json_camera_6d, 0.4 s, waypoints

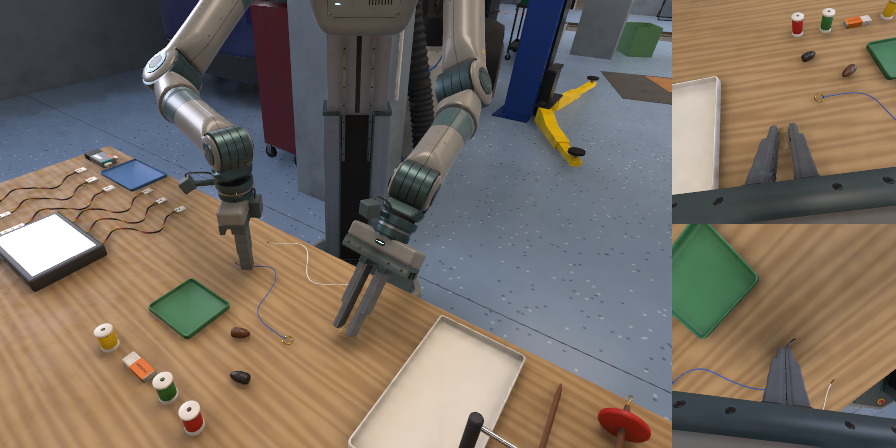R -187 80 867, 0 82 57, 0 -57 82, 0. L 19 170 698, -43 90 7, -75 -40 53, 17. Camera 575, 0 -82 -57
{"right": {"position": [-0.187, 0.080, 0.867], "rotation": [-1.000, -0.003, 0.000, 0.002, -0.572, 0.820], "gripper": 0.000}, "left": {"position": [0.019, 0.170, 0.698], "rotation": [-0.505, -0.169, -0.846, -0.751, -0.397, 0.527], "gripper": 0.017}}

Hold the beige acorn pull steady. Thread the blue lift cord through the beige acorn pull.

{"right": {"position": [-0.183, 0.061, 0.855], "rotation": [-0.986, 0.147, -0.076, -0.141, -0.503, 0.853], "gripper": 0.000}, "left": {"position": [-0.042, 0.121, 0.715], "rotation": [-0.306, -0.101, -0.947, -0.758, -0.575, 0.306], "gripper": 0.000}}
